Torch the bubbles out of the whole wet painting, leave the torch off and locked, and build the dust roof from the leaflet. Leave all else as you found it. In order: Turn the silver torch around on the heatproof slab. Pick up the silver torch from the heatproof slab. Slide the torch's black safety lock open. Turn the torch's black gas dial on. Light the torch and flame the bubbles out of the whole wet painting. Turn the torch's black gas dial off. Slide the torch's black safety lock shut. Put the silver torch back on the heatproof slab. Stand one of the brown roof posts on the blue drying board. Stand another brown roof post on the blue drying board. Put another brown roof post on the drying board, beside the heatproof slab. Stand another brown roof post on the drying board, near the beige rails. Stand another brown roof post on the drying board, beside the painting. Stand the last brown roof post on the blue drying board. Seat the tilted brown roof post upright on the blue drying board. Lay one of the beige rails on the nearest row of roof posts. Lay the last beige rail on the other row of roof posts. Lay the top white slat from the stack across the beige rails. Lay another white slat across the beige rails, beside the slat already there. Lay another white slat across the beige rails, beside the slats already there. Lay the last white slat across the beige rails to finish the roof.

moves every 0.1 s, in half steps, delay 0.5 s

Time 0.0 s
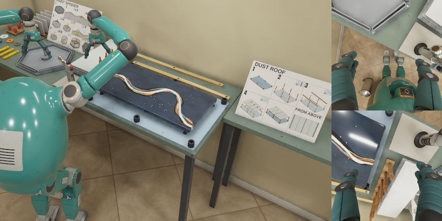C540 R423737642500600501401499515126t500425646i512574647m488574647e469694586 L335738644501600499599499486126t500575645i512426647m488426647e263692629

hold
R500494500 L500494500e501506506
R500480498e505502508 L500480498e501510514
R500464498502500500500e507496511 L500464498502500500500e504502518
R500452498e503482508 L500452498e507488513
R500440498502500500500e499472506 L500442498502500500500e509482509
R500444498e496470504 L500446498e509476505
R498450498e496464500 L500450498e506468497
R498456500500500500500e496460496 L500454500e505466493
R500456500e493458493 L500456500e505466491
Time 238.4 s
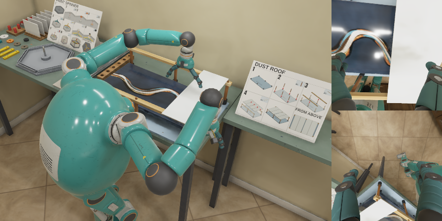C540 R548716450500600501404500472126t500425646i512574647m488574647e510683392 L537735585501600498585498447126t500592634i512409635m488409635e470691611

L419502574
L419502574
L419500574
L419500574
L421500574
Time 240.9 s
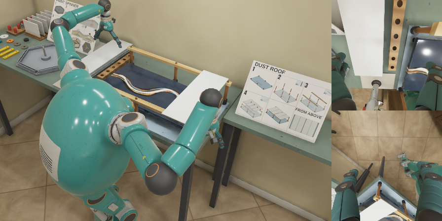C540 R548716450500600501404500472126t500425646i512574647m488574647e510683392 L429740685500600499585499447126t500592634i512409635m488409635e379689630

L488530523
L495512511
hold
L500500500
hold
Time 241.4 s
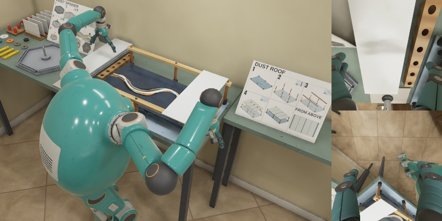C540 R548716450500600501404500472126t500425646i512574647m488574647e510683392 L416759703500600499584499446126t500592634i512409635m488409635e387697635

hold
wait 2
L500508500
L498518502
L498530504500498500500
L499540506
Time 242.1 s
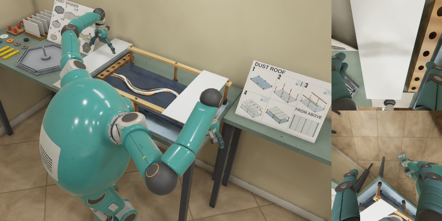C540 R548716450500600501404500472126t500425646i512574647m488574647e510683392 L415762706500600500585500447126t500592634i512409635m488409635e389700636

L500540504
L498536502
L500528500
L500522500
L502514500
hold
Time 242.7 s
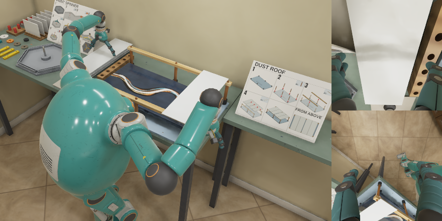C540 R548716450500600501404500472126t500425646i512574647m488574647e510683392 L415768706500600500585500447126t500592634i512409635m488409635e390703636

hold
hold
hold
Lt500497503i500504504m500505504
Lt500496503i500505504m500506504
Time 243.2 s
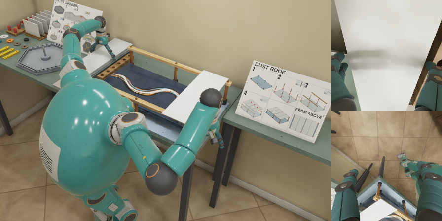C540 R548716450500600501404500472126t500425646i512574647m488574647e510683392 L415775706500600501585500448126t500592634i512408634m488409635e391706636

Lt500495503i500506504m500506504
Lt500494504i500508505m500506504
L500500502t500496503i500507505
Li500506504m500499500
Li500503501m500503501
Lt500491504i500508503m500509504
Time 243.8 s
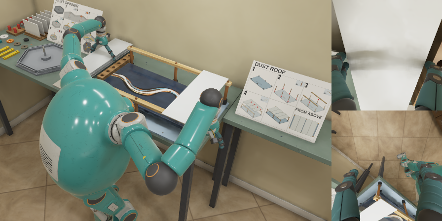C540 R548716450500600501404500472126t500425646i512574647m488574647e510683392 L415775706500600500585500447126t500590636i512410637m488412638e391706637

Lt500483507i500513505m500515506
Lt500481508i500515506m500515506
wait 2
L500494500
L500486500
L500472500
L500460500
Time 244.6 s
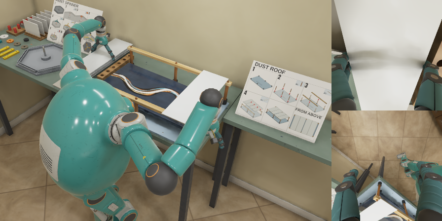C540 R548716450500600501404500472126t500425646i512574647m488574647e510683392 L415775707500600500585500447126t500584639i512418641m488418641e391706637

L500450500
L500442498
L502430496
L505422491
L516426474
L524432457
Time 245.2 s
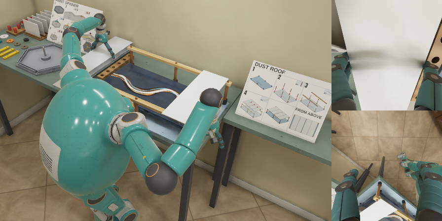C540 R548716450500600501404500472126t500425646i512574647m488574647e510683392 L415771707500600500585500447126t500584639i512418641m488418641e390704636

L532440441
L541444428
L549448421498500500500
L554454420
L560468420
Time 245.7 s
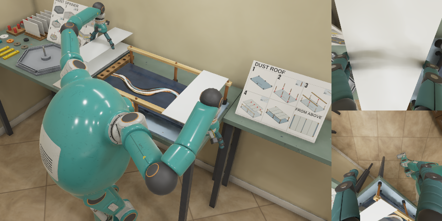C540 R548716450500600501404500472126t500425646i512574647m488574647e510683392 L417751704500600501585500447126t500584639i512418641m488418641e388696635

L568480419498500498500
L573490421
L575496424498500498500
L577498424498500496500e525498510
L579500424
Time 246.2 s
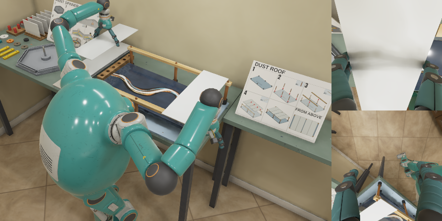C540 R548716450500600501404500472126t500425646i512574647m488574647e510683392 L428736685500600500585500447126t500584639i512418641m488418641e379688630

L577500424498500496500
L577502424m500515506
L577500424
L577500424498502498500
L575498424498500496500
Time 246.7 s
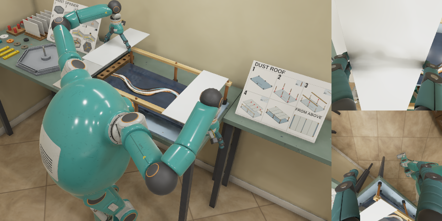C540 R548716450500600501404500472126t500425646i512574647m488574647e510683392 L448734663501600499585499448126t500584639i512418641m488418641e382687631

L577498424e567504511
L577500424498500498500e573504509
L577500424498502498500e579504504
L577500422500500496500
L577500424500500496500
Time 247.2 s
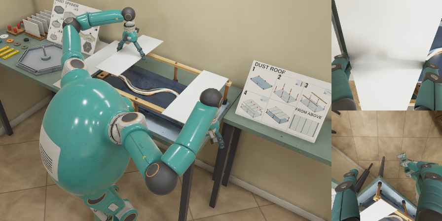C540 R548716450500600500404500472126t500425646i512574647m488574647e510683392 L469734642503600498585497447126t500584639i512418641m488418641e395690635

L575502424
L577500424498500498500
L575498424498500496500
L575500424
L566500431
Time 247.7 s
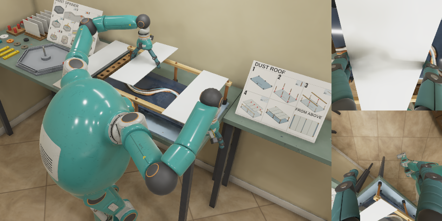C540 R548716450500600501404500472126t500425646i512574647m488574647e510683392 L490734621505600497585494447126t500584639i512418641m488418641e416691637

L558500440500500498500
L546498455498500496500
L535500464
L520504480
L511506491
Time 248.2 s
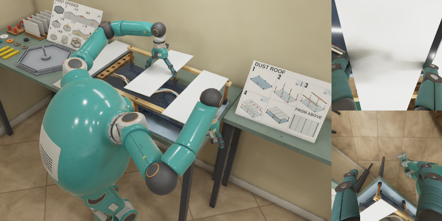C540 R548716450500600500404500472126t500425646i512574647m488574647e510683392 L511734600507600496585492447126t500584639i512418641m488418641e440692632

L504502498
L500500498i500512505
hold
hold
hold
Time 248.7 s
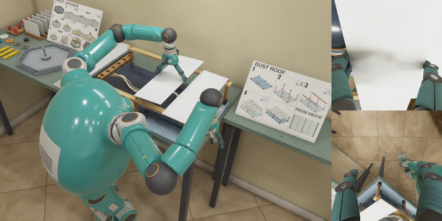C540 R548716450500600501404500472126t500425646i512574647m488574647e510683392 L522735589508600495585490447126t500584639i512418641m488418641e453693625

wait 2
L498506502
L498514502
L498524502502500502500
L498530502
L498528502e498508502
L498524502e496504502
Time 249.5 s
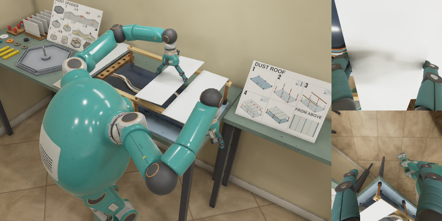C540 R548716450500600501404500472126t500425646i512574647m488574647e510683392 L523735588508599494585490448126t500584639i512418641m488418641e454693625

L498518502
L496512502
hold
hold
hold
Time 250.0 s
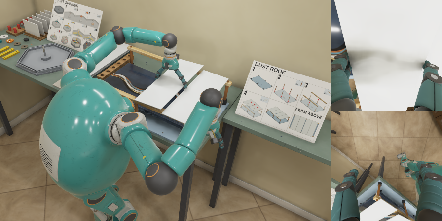C540 R548716450500600501404500472126t500425646i512574647m488574647e510683392 L522742589507600495585491447126t500584639i512418641m488418641e453695626

L500502500t500491504i500506503m500508504
Lt500501500i500500501m500500501
Lt500501499i500498499m500498499
Lt500502498i500498498m500498498
L500500500t500503497i500497497m500497497
Lt500506496i500494495m500494495
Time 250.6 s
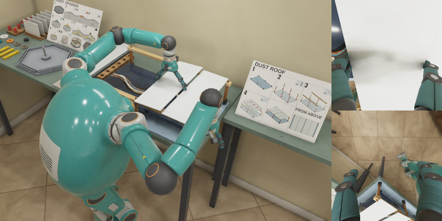C540 R548716450500600501404500472126t500425646i512574647m488574647e510683392 L522744589508600495585491447126t500585639i512418641m488418641e452696626

Li500494496m500494496
Li500495497m500495497
hold
hold
Li500499499
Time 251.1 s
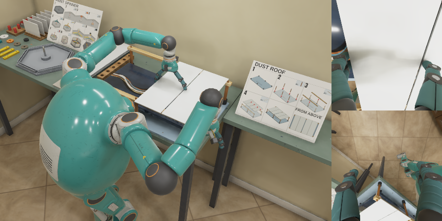C540 R548716450500600501404500472126t500425646i512574647m488574647e510683392 L522745589508600495585491447126t500587637i512415640m488416640e452696626

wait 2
L500488500
L498474502
L489460511t500496503i500503502m500503502
L476456522500500502500t500498502m500502501
L458468542t500495503i500503502m500504502
L442486560t500499500i500501501m500500501
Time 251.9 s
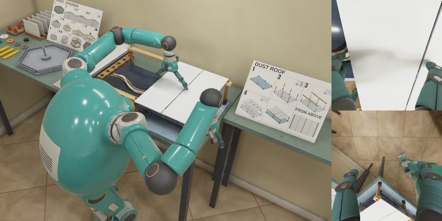C540 R548716450500600501404500472126t500425646i512574647m488574647e510683392 L522745589508600495585491447126t500593634i512409635m488409636e452696626

L431498571500500502500m500499500
L425500578t500502499
L425500578502500504500
L423500576
L425502576
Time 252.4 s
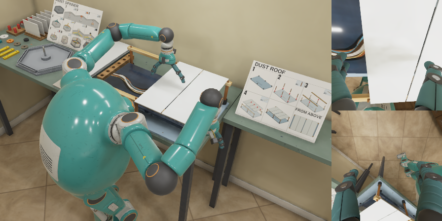C540 R548716450500600501404500472126t500425646i512574647m488574647e510683392 L517736594507600496585492447126t500590636i512411637m488412637e447692629

L423502578500502502500
L423500578
L425500578502500504500e419488496
L425500578e425486491
L425500578e431490489
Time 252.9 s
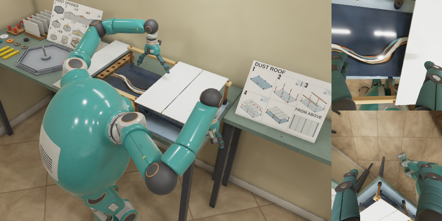C540 R548716450500600501404500472126t500425646i512574647m488574647e510683392 L497735615506600497585494447126t500590636i512411637m488411637e424692636

L423502576500500502500e434494486
L423500578502500502500e440488484
L425500578502500504500
L425500578
L425502578
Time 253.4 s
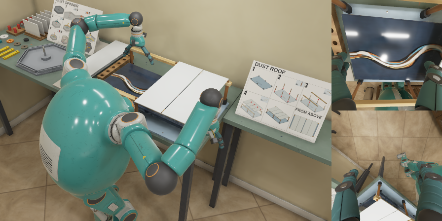C540 R548716450500600501404500472126t500425646i512574647m488574647e510683392 L476735636504600498585495447126t500590636i512411637m488411637e401691636

L423502578502500502500
L423502576
L425504576502500502500
L427512577
L431526575502500502500
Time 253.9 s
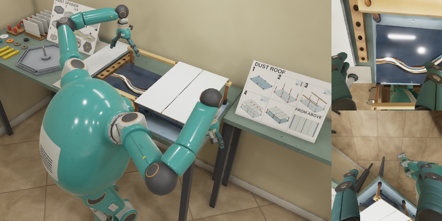C540 R548716450500600501404500472126t500425646i512574647m488574647e510683392 L455736657502600498585497447126t500590636i512411637m488411637e385688632

L437544571
L444560568
L452572561500500502500
L459580554
L465580550
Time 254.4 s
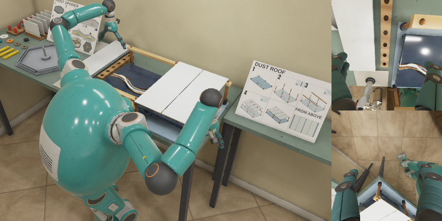C540 R548716450500600501404500472126t500425646i512574647m488574647e510683392 L435737678501600500585499447126t500590636i512411637m488411637e379688630

L470572543
L479550530
L488530519
L495514509
Le502496500
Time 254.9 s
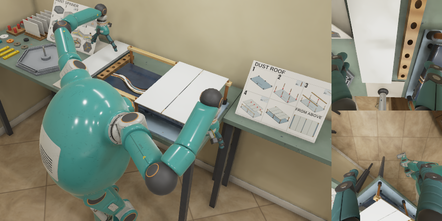C540 R548716450500600501404500472126t500425646i512574647m488574647e510683392 L420754696500600499585500447126t500590636i512411637m488411637e382694632

hold
hold
hold
hold
hold
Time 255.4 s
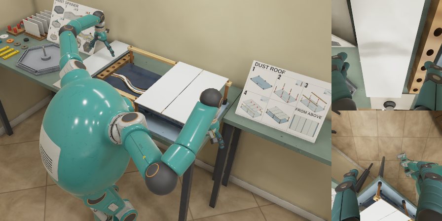C540 R548716450500600501404500472126t500425646i512574647m488574647e510683392 L414766704500600500585500447126t500590636i512411637m488411637e386701635

L498510500
L496522500
L496534500
L498538502
L500536500
L500532500
L498528500
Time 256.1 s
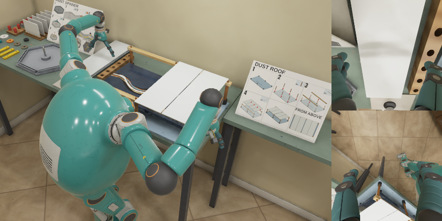C540 R548716450500600501404500472126t500425646i512574647m488574647e510683392 L414766704500600500585500447126t500590636i512411637m488411637e386700635

L500522500
L500512500
hold
hold
hold
